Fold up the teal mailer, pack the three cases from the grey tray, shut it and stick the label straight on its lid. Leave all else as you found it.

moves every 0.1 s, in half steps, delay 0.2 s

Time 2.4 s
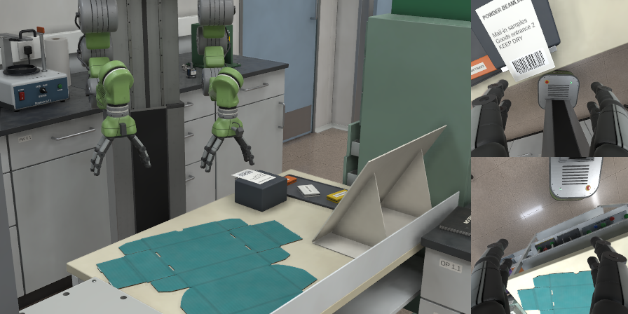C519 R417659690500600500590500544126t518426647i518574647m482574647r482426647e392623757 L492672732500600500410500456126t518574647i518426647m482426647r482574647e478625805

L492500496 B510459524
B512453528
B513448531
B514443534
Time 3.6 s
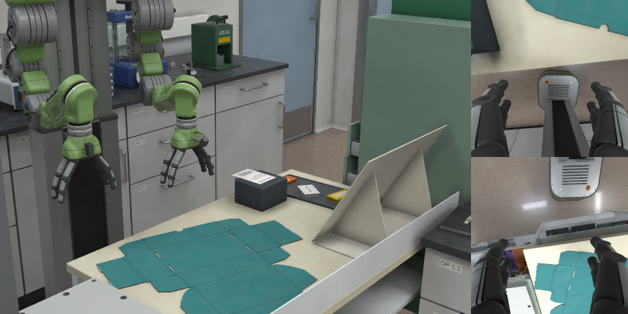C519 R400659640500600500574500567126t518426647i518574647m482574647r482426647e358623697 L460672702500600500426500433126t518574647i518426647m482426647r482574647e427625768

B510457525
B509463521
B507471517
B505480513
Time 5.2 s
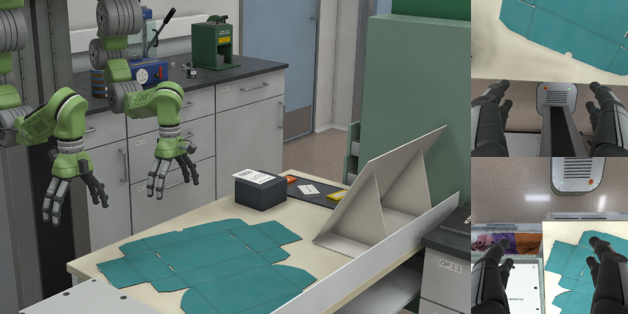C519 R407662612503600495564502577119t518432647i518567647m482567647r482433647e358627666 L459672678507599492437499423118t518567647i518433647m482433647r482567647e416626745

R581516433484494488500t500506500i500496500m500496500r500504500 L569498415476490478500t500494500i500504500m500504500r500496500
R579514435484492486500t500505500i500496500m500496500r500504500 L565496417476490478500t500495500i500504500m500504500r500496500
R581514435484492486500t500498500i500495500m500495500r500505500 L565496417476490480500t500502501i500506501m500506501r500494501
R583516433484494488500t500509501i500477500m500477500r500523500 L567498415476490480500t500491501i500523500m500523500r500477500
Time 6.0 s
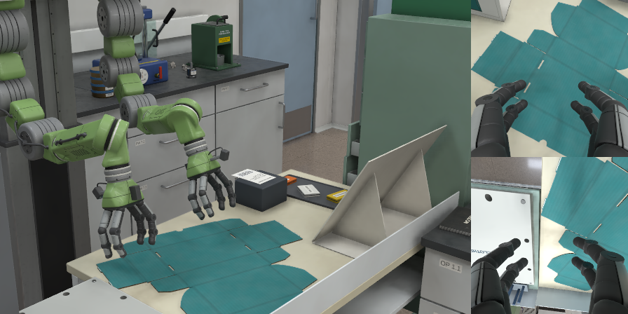C519 R444670582519595477557509582083t518447647i518546648m482546648r482454648e379626647 L490672640537587466447489416083t518553647i518454648m482454648r482546648e428630725

R575514439486494488500 L565498417476492480500
R548506463490496492500 L567498417476492480500
R516500488 L567498415476490478500
L567498415476490478500
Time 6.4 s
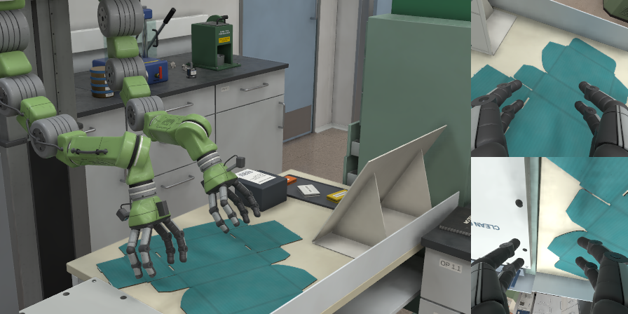C519 R461674568526591469553513584093t518445647i518554647m482554647r482446647e388620640 L505671621551574456451483414092t518555647i518446647m482446647r482554647e434627713

L561498423478492480500
L535496454484496488500
L510496486
L500500504
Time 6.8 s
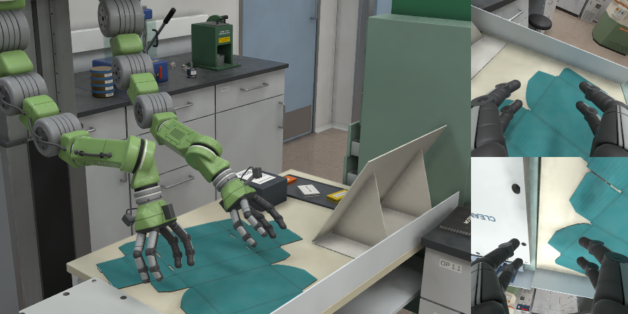C519 R462674567527591468554514583094t518445647i518555646m482555646r482445646e388621640 L519671603564559450454476414093t518555647i518446647m482446647r482554647e441620700

L500496504
hold
hold
hold
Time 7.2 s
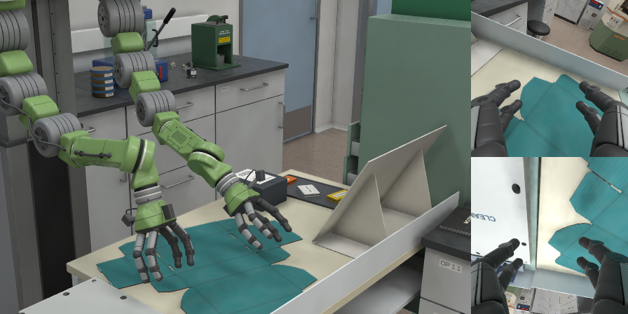C519 R462674567527591468553514583094t518445647i518555646m482555646r482445646e388621640 L520671603564557449454475415093t518555647i518446647m482446647r482554647e441620700

L500496504
R498498504
L498496506
hold
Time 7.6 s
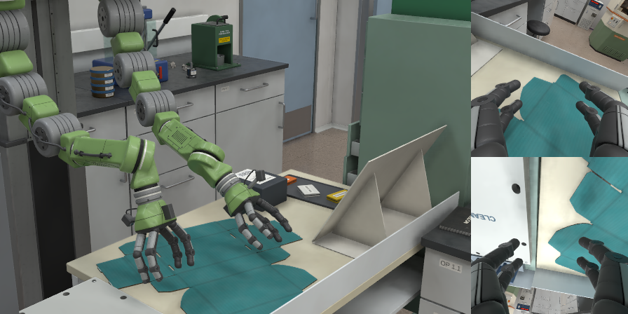C519 R462674567527591468553514583094t518445647i518555646m482555646r482445646e388621640 L520671602564557449454475415093t518555647i518446647m482446647r482554647e441620701

hold
hold
R500502502 L500504502
R500516502e502514498 L500516502e504512494
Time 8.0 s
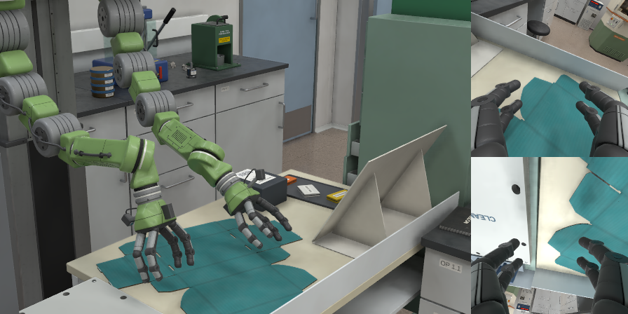C519 R462674568527591468553514583094t518445647i518555646m482555646r482445646e387621640 L520671603564557449454475415093t518555647i518446647m482446647r482554647e441620701

R498532502e502532498 L498530504e502532496
R498540502e502542498 L498538504e502542496
R500532502e502536498 L500532502e502534496
R500520502e502520498 L500522502e504520496
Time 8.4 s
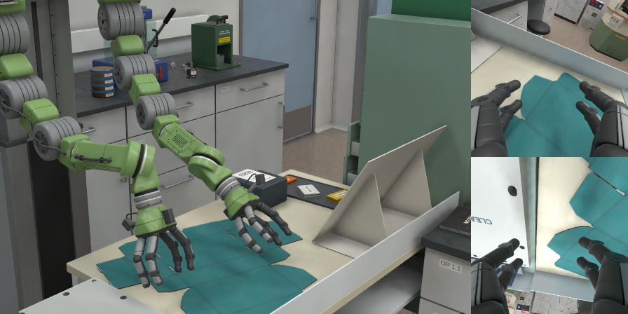C519 R462679568527591468553514583094t518445647i518555646m482555646r482445646e388627640 L520676603564557449454475415093t518555647i518446647m482446647r482554647e441626701

Le502504496
hold
R498498504
hold
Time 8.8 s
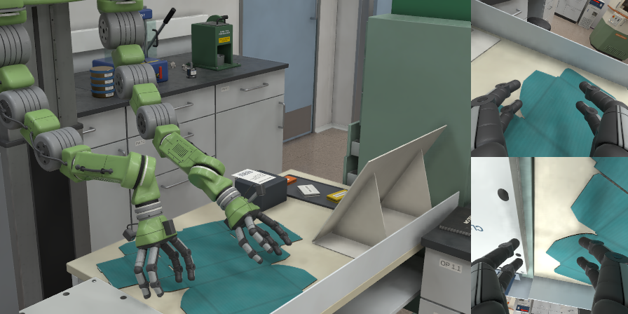C519 R462683567527591468553514583094t518445647i518555646m482555646r482445646e388630640 L520680603564557449454475415093t518555647i518446647m482446647r482554647e441629701

hold
R506506504498492502500 L504516508500498500500
R512512504496484504500 L510530512500496500500
R516516506494482504500 L506534510
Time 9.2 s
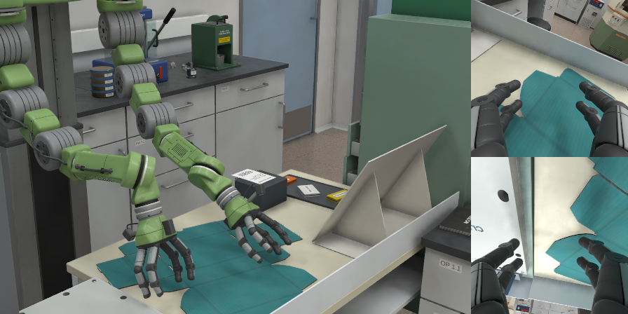C519 R462683568527591468553514584094t518445647i518555646m482555646r482445646e388629640 L520680603564557449454475415093t518555647i518446647m482446647r482554647e442629701

R518516508494480506500 L498526504
R518518506492474508500 L486514500
R518516506490470510500 L480504500
R522510512490470510500 L484504502
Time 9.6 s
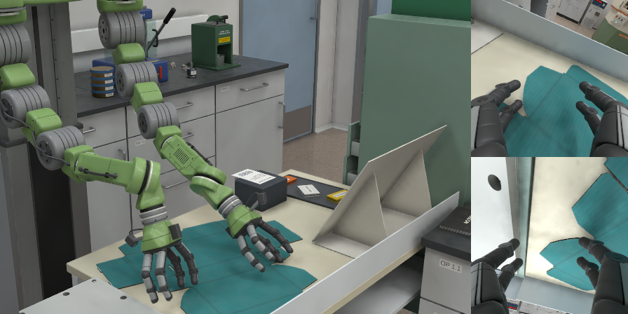C519 R466687568528591468539519590094t518445647i518555646m482555646r482445646e390628640 L521687604565557450456475414093t518555647i518446647m482445646r482554647e442628699

R522504518492474508500 L490504502500500502500
R508504510494480506500 L490502500498496508500
R492504502494486506500i500505500 L484500500496490514500
R478504510496490504500 L474500520496486522500m500499500
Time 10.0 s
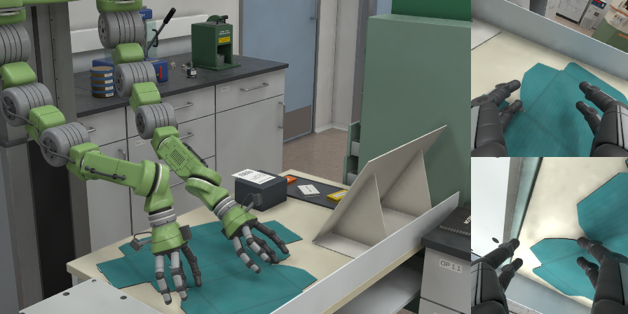C519 R470688570529590468518527595090t518445647i518551646m482555646r482445646e393627639 L519687603565557450456475414093t518555647i518446647m482445646r482554647e441629699

R470504526496492504500i500505500 L469498544494482528500
R469504538496494504500 L469498558494480528500
R473504542496494504500 L471500562496478528500m500496500
R477506542498492502500i500506500 L475500564496478528500
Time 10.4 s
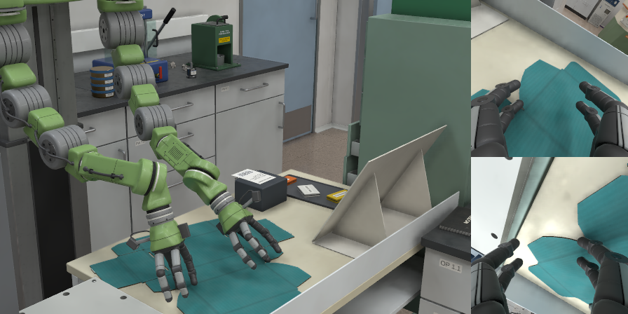C519 R467688573529590468510530595091t518445647i518552646m482555646r482445646e388631644 L514686608560566455470466411093t518555647i518446647m482448647r482554647e438633705

R479506542498492502500i500507500 L477502564496476528500m500495500
R477506544498492504500 L475504564496476526500
R477506546496492504500i500508500 L473506566498476526500m500494500
R477506546498494504500i500509500 L473506568500474526500m500493499
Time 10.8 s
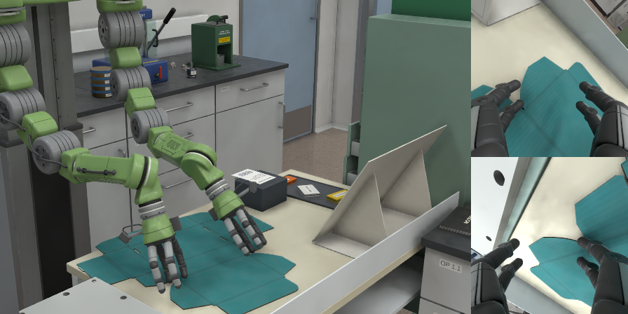C519 R462687581529590468504532595091t518445647i518552647m482555646r482445646e382636650 L509685621554575462492459409093t518555647i518446647m482448647r482554647e435637713

R477506548498494504500 L473506568500474524500m500492499
R477506548498492504500i500510499 L473508568500474524500m500492499
R477508546498492504500i500510499 L473508566500474524500m500492499
R483508540498494502500 L479510556500472522500m500491499
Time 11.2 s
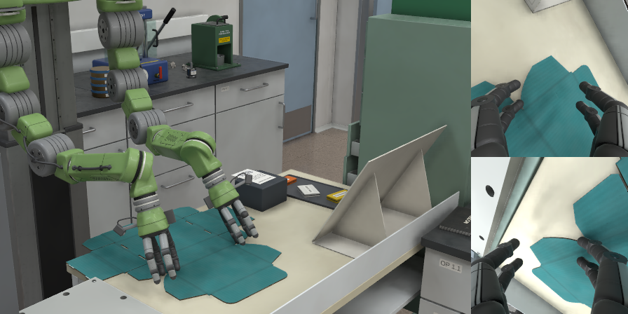C519 R458687591529590468498534594091t518445647i518552647m482555646r482445646e377640656 L503686635546583470516459410093t518555647i518446647m482448647r482554647e432639720

R486508530498494502500i500511498 L487510544502474520500
R490508518498496502500 L492508526502484514500m500491499
Ri500512498 Lm500490499
hold
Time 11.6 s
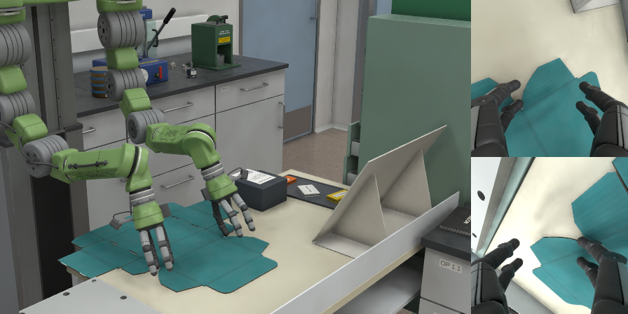C519 R455687597529590468492535593092t518445647i518553647m482555646r482445646e373642660 L499687646538590478538463415093t518555647i518446647m482447647r482554647e432640723

Ri500512498 Lm500490498
R496504504 L496502504t500497500i500503500m500497499r500497500
R496490504i500512498 L496486504t500491500i500508500m500506500r500492500
R498476508500498502500 L490470506t500488497i500512497m500512498r500488497
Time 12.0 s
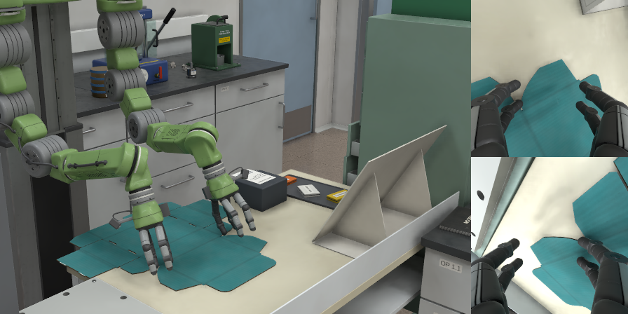C519 R455687597529590468492535593093t518445647i518554647m482555646r482445646e373642660 L499687646537590479539464415093t518555647i518446647m482446647r482554647e432639723

R504480520502488508500 L458474519496494502500t500490497i500512494m500513498r500488494
R510494534506476514500i500495501 L418496537492486506500t500494497i500513489m500512492r500487489
R515502542508470516500i500491501 L401506547490484506500t500496497i500512487m500513486r500488487
R515506544510468516500 L399508547490484508500t500494492i500504493m500511487r500496493
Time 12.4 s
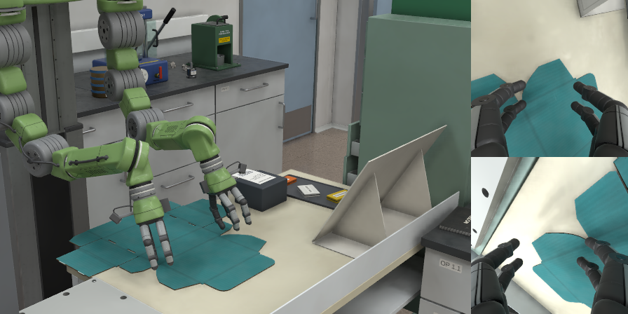C519 R455684600527592471484533593104t518445647i518565645m482555646r482445646e375640660 L493683649537591478543463417068t518543644i518459643m482456645r482541643e427641728

R517506542510468518500i500494501 L401510545490484508500i500503494m500504493r500497494
R517506540510470518500 L401512543490484508500i500501497m500502497r500499497
R517506540510470518500 L401512545492484510500t500498497
R517506540510468516500 L399510545492484510500t500498496m500501499r500499499
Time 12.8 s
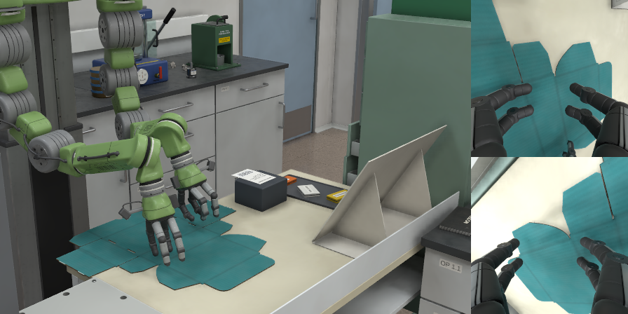C519 R459686610520597484459523588095t518445647i518556646m482555646r482445646e381636658 L472685658535590475554459426053t518536637i518467632m482468632r482533632e415646743

R517506542510468516500 L399510545490484508500t500496495
R515506542510470518500 L401512547492486508500t500496497i500501500r500499500
R517506542508470518500 L407522551494488506500t500497501i500506498m500506498r500494498
R517506540508472516500 L419530551496492504500t500501501i500501500m500500499r500499500
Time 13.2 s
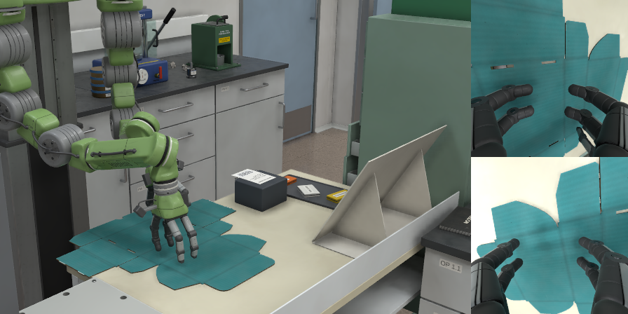C519 R462688619509599494437510577094t518445647i518555647m482555646r482445646e389631657 L450687668533590473564457436048t518533632i518469630m482469631r482531630e409647759

R508504524506482510500 L450522535t500500498i500499500m500499500r500501500
R502500508 L482508514t500500498i500497501r500503501
L496502502500500502500
hold
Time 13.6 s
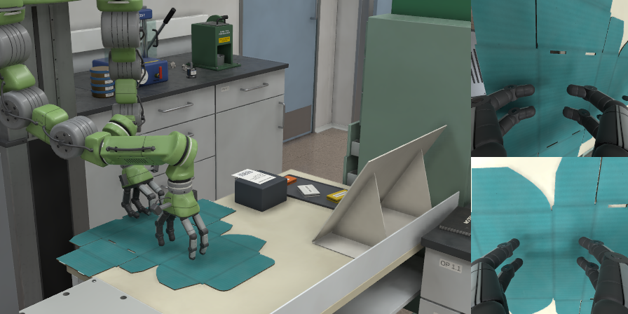C519 R464689625500600500425500566094t518445647i518555647m482555646r482445646e394628657 L437692676533590472568457441046t518532631i518470630m482470630r482530630e409646769

hold
hold
hold
L498500500
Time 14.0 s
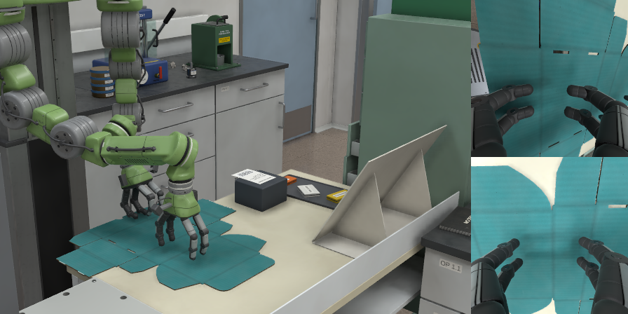C519 R464689625500600500425500566094t518445647i518555647m482555646r482445646e394628657 L437692676532591472568458441046t518532631i518469630m482469630r482531630e409646769

hold
hold
hold
B495501500
B483501500
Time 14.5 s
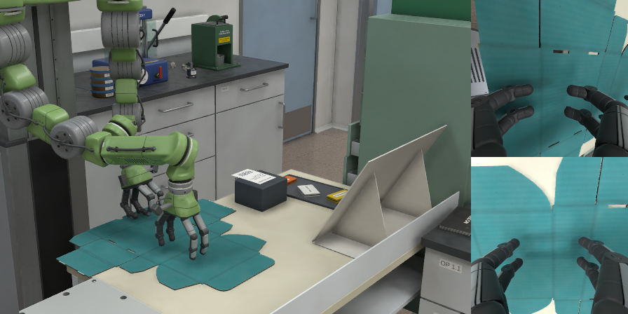C519 R464689625500600500425500566094t518445647i518555647m482555646r482445646e394628657 L436692676532591472568458440046t518532631i518469630m482469630r482531630e409646769

B470500500
B463500499
L488494506 B468501499
B482501500
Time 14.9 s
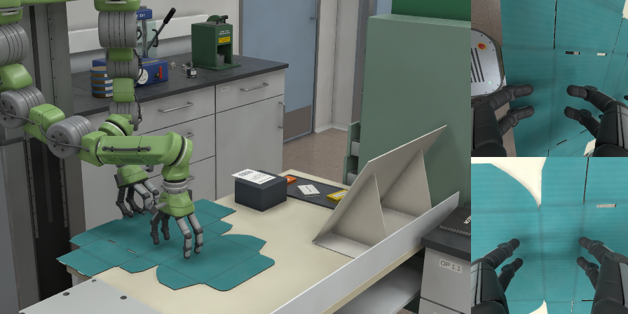C519 R457689632500600500425500566094t518445647i518555647m482555646r482445646e385628664 L429692683532591473569458440046t518532631i518469630m482469630r482531630e402646777

hold
hold
hold
hold
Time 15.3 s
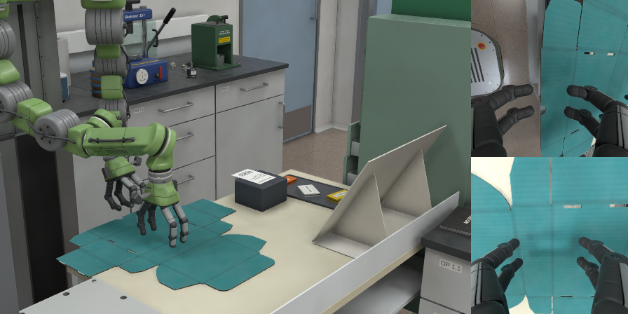C519 R453689636500600500425501566094t518445647i518555647m482555646r482445646e383628667 L425692686532591472568458441046t518532631i518469630m482469630r482531630e398647779

R490492508
hold
hold
hold
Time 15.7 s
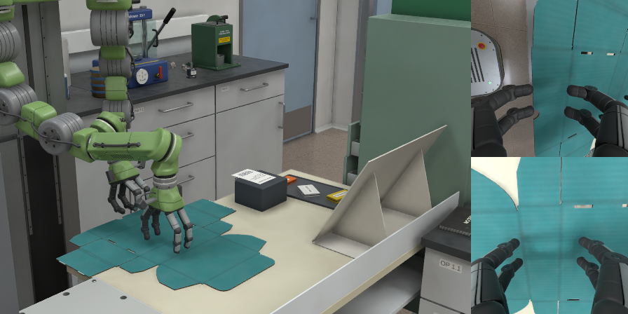C519 R453689636500600500425500566094t518445647i518555647m482555646r482445646e382628667 L425692686532591472568458440046t518532631i518469630m482469630r482531630e399646779

hold
R504518502 L506528502
R500532508 L506548510500502500500
R498530510 L506536506
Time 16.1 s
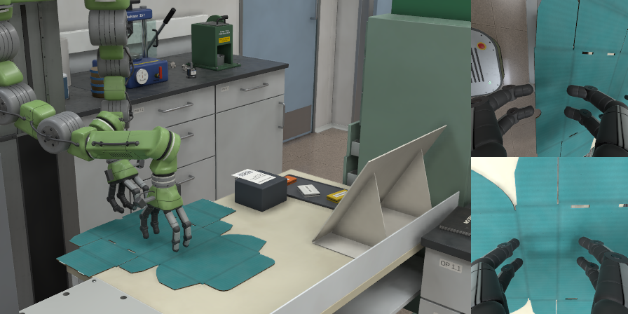C519 R454690635500600500425500566094t518445647i518555647m482555646r482445646e383628667 L426694686532591472568458440046t518532631i518469630m482469630r482531630e398647779

R496522506 L510510494
L522500480
L530496474
Rm500500501 L520482482
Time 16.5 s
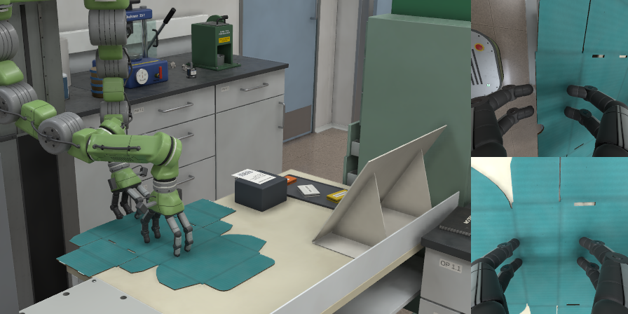C519 R454693636500600500425500566094t518445647i518555646m482555646r482444646e384628667 L428699685532591472568458440046t518532631i518469630m482469630r482531630e398648778

Rr500501501 L508466494
L506454496
Ri500498501 L510446492
L520446484
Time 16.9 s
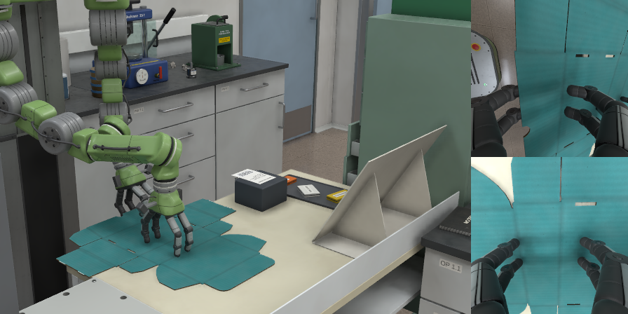C519 R454692636500600500425500566095t518445647i518556646m482556646r482445646e384628667 L431693682532591472568458440048t518532631i518467631m482467631r482531630e398648775

Ri500498501 L528450474i500503499m500503499
R494526506i500498502 L536458466i500505499m500505499
L541468461m500506498
Rm500500502 L545482459i500507498m500507498
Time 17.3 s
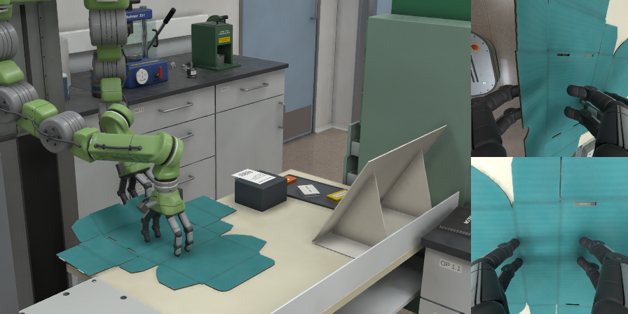C519 R454692636499600501425499566095t518445647i518555646m482555646r482445647e385628667 L436683678532591472568458440050t518531631i518465631m482465631r482531630e399646767

Ri500498501 L545492457i500507498m500507498
L543502461i500507498m500508498
L540510465i500507498
Ri500497501 L528516474m500506499
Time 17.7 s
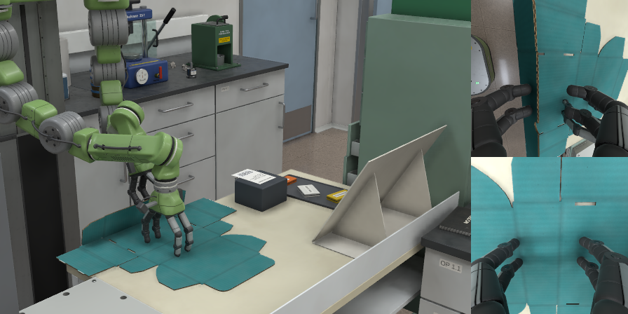C519 R454692636500600501425500566095t518445647i518555647m482555647r482445646e384628667 L445681670531591472568458440047t518531631i518468630m482468630r482531630e402646757

L520514484
Rm500499500 L510508492i500502500
L504502498i500500501
Ri500497500 L490492510m500504500
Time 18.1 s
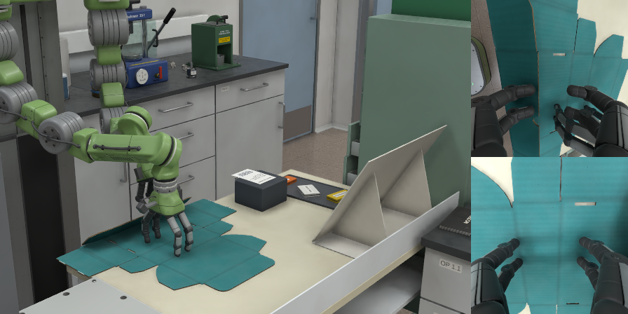C519 R454692636500600501425500566094t518445647i518555647m482555647r482445647e384628667 L449684667531591472568458440043t518532631i518472629m482469630r482531630e403646753

Rm500501500 L474482524i500499501
L462486535i500498501m500502500
L459496539i500497501
L459506539m500499501
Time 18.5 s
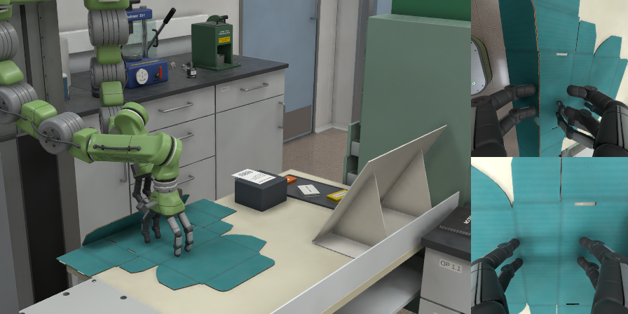C519 R454692636500600500425500566095t518445647i518556646m482555646r482445646e384628667 L444681671532591472568458440044t518532631i518472630m482473629r482531630e401646758

L462506535m500498501
Ri500496501m500500501 L472472524m500497501
L486436514m500497501
L494448506
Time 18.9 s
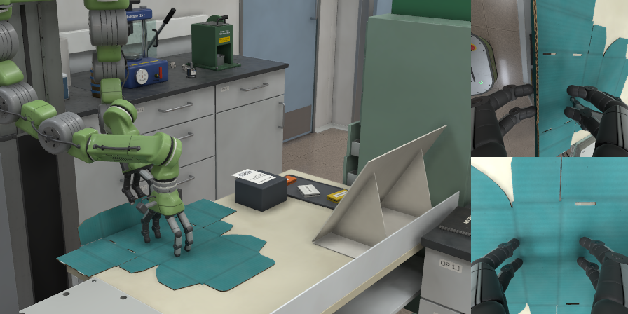C519 R454692636500600500425500566095t518445647i518556646m482555646r482445646e384628667 L436679678532590472568457440046t518532631i518470631m482471630r482531630e399646766

L498480500m500498500
hold
hold
Ri500495501
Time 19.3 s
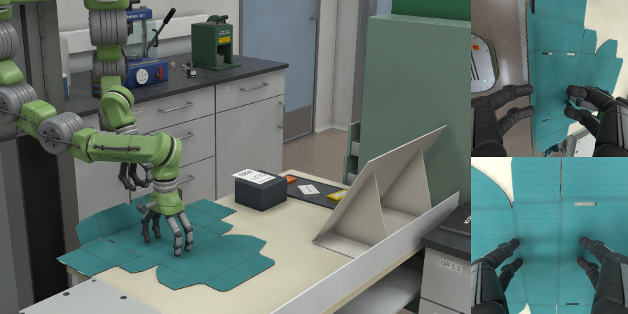C519 R454692636500600500425500566095t518445647i518556646m482555647r482445646e384628667 L436672678532591472568458440046t518532631i518469631m482469631r482531630e399644765

hold
L502502500
L504502500
hold
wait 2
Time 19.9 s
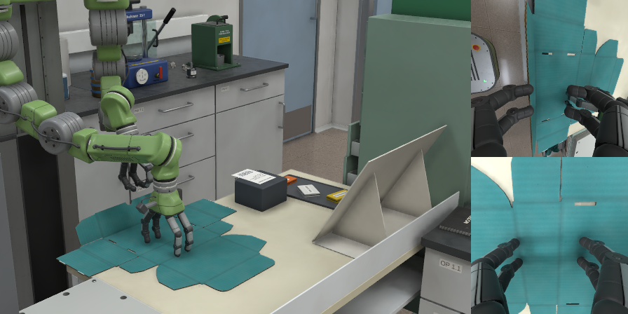C519 R454692636500600500425500566095t518445647i518555646m482555647r482445646e384628667 L436672678532591472568458440046t518532631i518469631m482469631r482531630e399644765

R494500506t500506500i500492500m500494500r500506500 L504500516498486506500
R494478506t500511500i500488500m500489500r500512499 L506500532498472512500
R498466504t500511499i500488496m500489498 L509498538498468514500
R496468504498502500500t500508497i500488490m500488492r500512492 L505496540498468514500
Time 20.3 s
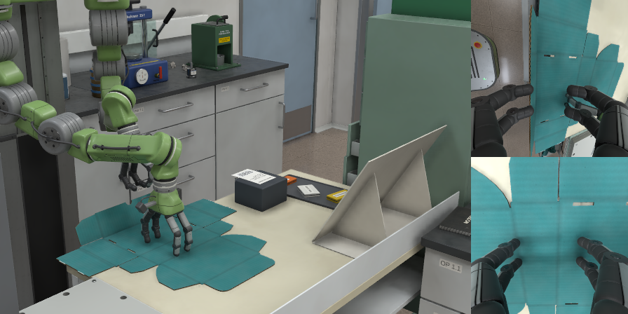C519 R454691636500600501425499566083t518450647i518549647m482550647r482449646e383629668 L437672682530592474575461447046t518532631i518469631m482469631r482531630e399644767

R486484512500516500500t500505497i500487485m500488487r500513486 L505498540498466514500
R478494518500530500500t500504495m500489486r500512486 L505498540498466514500
R474502522500538500500t500506492i500497493m500496493r500504493 L507498538500468514500
R474502520500538500500t500506491i500499497m500497495r500502496 L507500538500468514500
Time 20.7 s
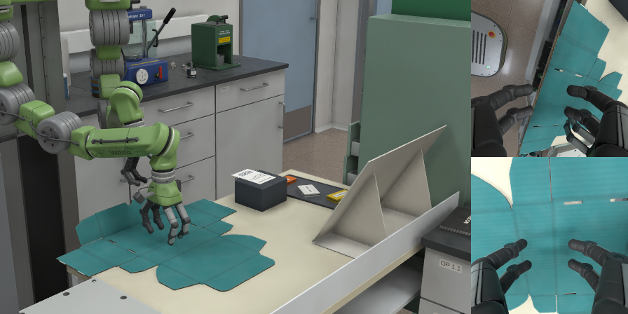C519 R451687639500600500433500574057t518459643i518532633m482534635r482467634e380629669 L438672690526594479590469469046t518532631i518469631m482469631r482531630e397643769

R474504522500538500500t500504494i500499499m500499498 L507500538498468514500
R474504522500538500500t500502496r500501499 L507500538498468514500
R472502522500538500500t500502496 L507500540500466514500
R472502522502536500500t500504496 L509498538500466514500
